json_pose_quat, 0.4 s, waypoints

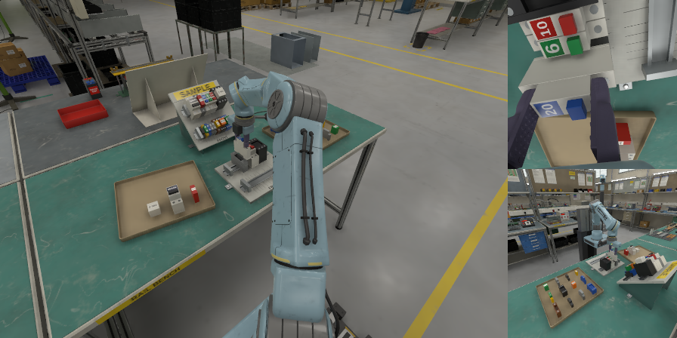R 596 -314 131, 0 0 -100, -100 1 0, 44. Base. Camera 5 131 653, 58 -48 -66, -63 -77 0
{"arm": {"position": [0.596, -0.314, 0.131], "rotation": [0.001, 0.705, -0.709, 0.001], "gripper": 0.044}, "base": [0.000, 0.000, 0.000]}

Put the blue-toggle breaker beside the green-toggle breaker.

{"arm": {"position": [0.596, -0.317, 0.129], "gripper": 0.036}, "base": [0.000, 0.001, 0.000]}
